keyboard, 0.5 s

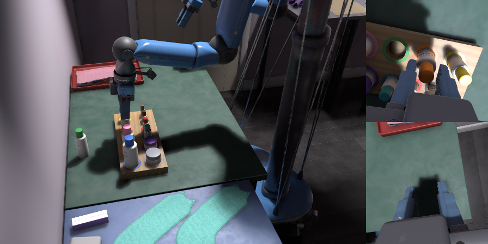R -4 559 1463, -48 87 -11, -23 0 97, 30. L -190 670 949, -10 99 -3, -24 0 97, 30. Base. Camera 1565, 0 60 80, 100 -1 0

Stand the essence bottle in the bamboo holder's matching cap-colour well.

L> a17 r34 s15 z6
